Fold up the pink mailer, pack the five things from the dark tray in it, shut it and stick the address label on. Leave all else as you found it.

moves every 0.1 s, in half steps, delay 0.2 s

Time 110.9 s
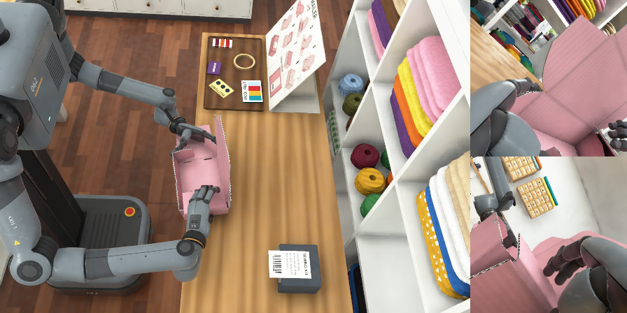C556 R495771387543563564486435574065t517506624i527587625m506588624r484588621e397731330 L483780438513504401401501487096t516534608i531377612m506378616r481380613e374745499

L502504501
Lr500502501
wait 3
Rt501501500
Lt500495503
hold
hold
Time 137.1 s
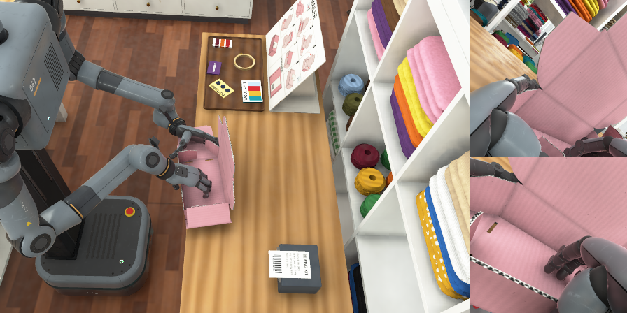C556 R480787410507600500600493498077t517500623i528593625m506596625r483593621e386744350 L483781436515508401401501485096t516537606i532371606m506369607r479369604e374745501

R496478499t501501501m500495501
R491444498m500494500e508496494
R493412497e515496494 Lt502500500i500502502
R495400491500494503500m500500499e516494487
R498398480500480497500t499500500 Li500501501
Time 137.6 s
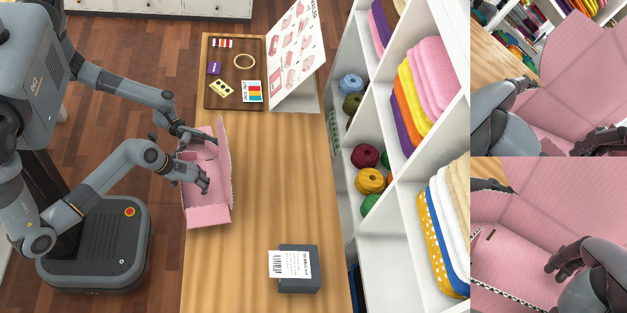C556 R478779410505600500600495498074t517501624i528593625m506591625r483593621e386744349 L483781435515508401401501485096t516537606i532372607m506369607r479369604e374745500

R499406463501466493500t499500499m500501500 Lt503500500
R503418443502456488500m500501500
R508438427505450484500 Li500501501
R518462409509448476500
R519484410512450476500 Li500501500
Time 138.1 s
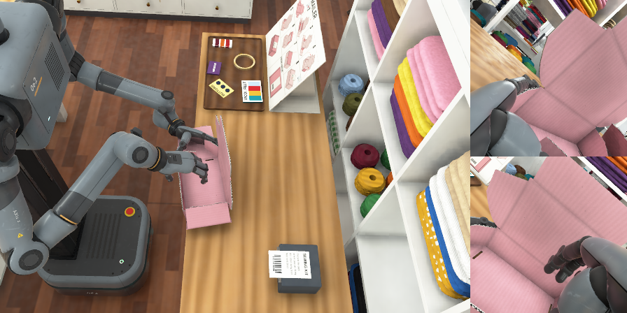C556 R478753401512599503596488526074t517501624i528593625m506592625r483593621e387738337 L483781435515508401401502485096t517537606i532371607m506369607r479369604e374745500

R515496427514456480500 Li500501500
R514504445514462486500 Lr500501501
R512506453514462489500 Li500500501
R513508456513466490500
R513508459512474492500
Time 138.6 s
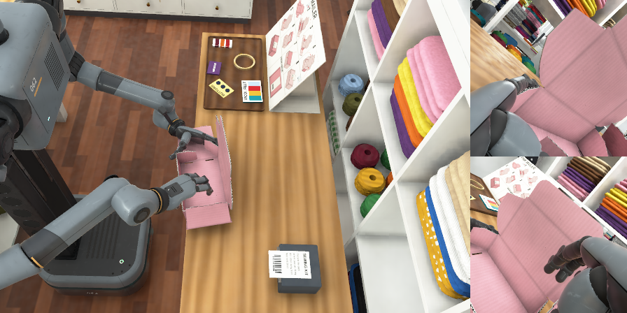C556 R481750382524595522572467561075t516501623i528593625m506593625r483593621e377715311 L483781435515508401401502485096t517537606i532371606m506369607r479369604e374745500

R512508466509476495500e524452483
R513508472508476494500
R510506478511474493500
R509508476511474493500
R511512473511470486500i500499500r500499500
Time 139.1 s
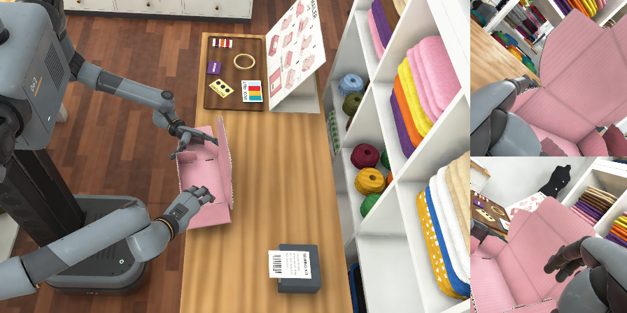C556 R484751374525590536551456574075t516501623i528593625m506593625r483593621e382698303 L483781435515508402401502485096t517537606i532370606m506369607r479369604e374745500

R521528471517464467500 Lt502499500
R533546472523462446500t500501500i500501500r500498500
R541560487527470429500i500499500m500499500r500499500
R540560502526480431500e552576581 Li500502500
R523538506514490460500
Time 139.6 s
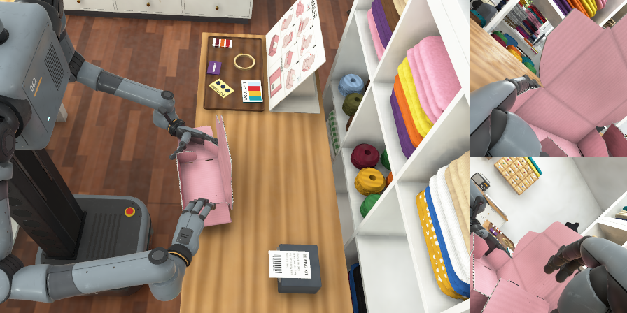C556 R490757367537572558509435575074t517502623i528593625m506593625r483592621e385719315 L483781435515508401401502485096t517537606i532370606m506369607r479369604e374745500

Ri500499500m500499500
hold
hold
hold
Li500500501
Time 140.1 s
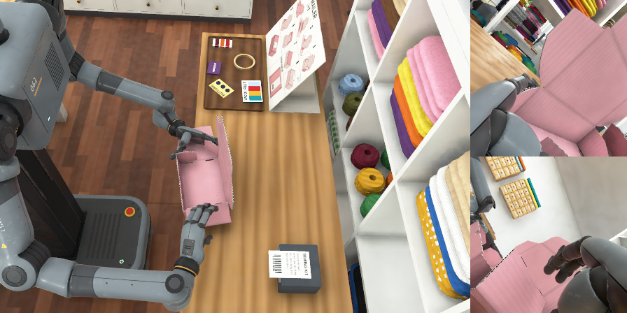C556 R494763368549555567487428568072t517502623i528591625m506591625r483591621e393729326 L483781435515508401401502485096t517537606i532371606m506369607r479369604e374745500

R504504501
hold
hold
R505520519508502499500t500502500m500499500
R506536541514502499500t500505501i500499500r500498500
R506532556507500501500t501511501i500495501m500497500 Lt502499501
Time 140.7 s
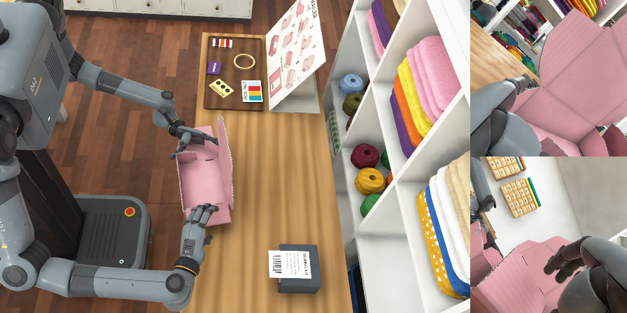C556 R494763368550555567487428568072t517502623i528591625m506591625r483591621e393729326 L483781435515508402401502485096t517537606i532370606m506369607r479369604e374745500

R505520561496498502500t500501500i500499500m500499500r500497500
R507516555485494503500t500504500i500498500m500499500r500495500 Li500502502
R508520548478492505500t501505500i500497500m500499500
R509518536475492505500t502508500i500495500m500498500r500497500e520486485
R509518530471490507500t502509500i499494500m500498500r500498500
